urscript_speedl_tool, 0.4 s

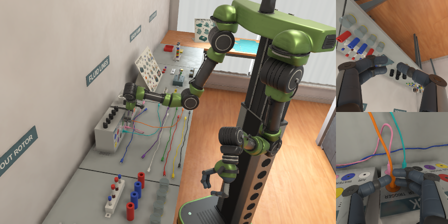R -181 944 1383, -10 99 -13, -12 -14 -98, 3, tips 0 -9 126, 12 9 129, -12 12 131. L 213 807 724, -46 88 -12, 51 15 -84, 17, tips 0 18 129, 12 -16 130, -12 -16 130. Base. Camera 1895, 4 53 85, 100 -7 0

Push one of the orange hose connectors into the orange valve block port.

speedl(in_tool([0.000, 0.000, 0.000, 0.00, 0.00, 0.00]), a=5) # right
rq_move(216) # right
set_thumb([0.000, -0.017, 0.006]) # right
set_index([0.000, 0.012, 0.002]) # right
set_middle([0.000, 0.014, 0.003]) # right
speedl(in_tool([0.000, 0.000, 0.000, 0.00, 0.00, 0.00]), a=5) # left
rq_move(219) # left
set_thumb([0.000, 0.000, 0.000]) # left
set_index([0.000, 0.000, 0.000]) # left
set_middle([0.000, 0.000, 0.000]) # left
set_base([-0.001, 0.000, 0.000])
